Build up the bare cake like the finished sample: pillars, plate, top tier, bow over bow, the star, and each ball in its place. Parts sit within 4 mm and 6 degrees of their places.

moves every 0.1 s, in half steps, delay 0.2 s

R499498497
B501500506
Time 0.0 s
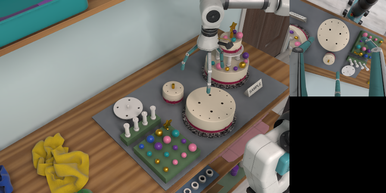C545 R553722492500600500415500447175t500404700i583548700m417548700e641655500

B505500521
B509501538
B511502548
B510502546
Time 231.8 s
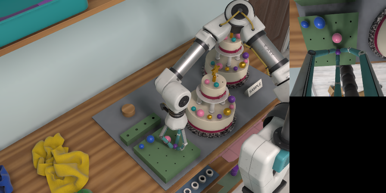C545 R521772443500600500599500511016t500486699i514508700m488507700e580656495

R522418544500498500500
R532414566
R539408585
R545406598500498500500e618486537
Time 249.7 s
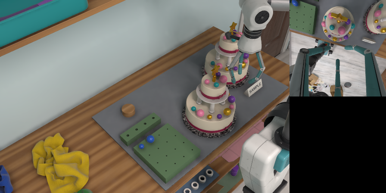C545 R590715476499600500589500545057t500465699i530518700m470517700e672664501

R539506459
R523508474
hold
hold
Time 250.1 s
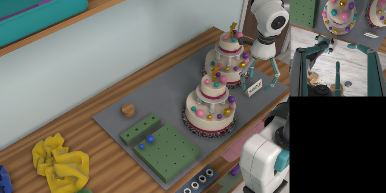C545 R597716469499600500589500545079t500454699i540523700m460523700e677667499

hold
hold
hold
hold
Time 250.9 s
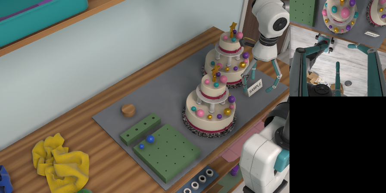C545 R598716468500600500589500545080t500454699i540523700m460523700e677667499

done
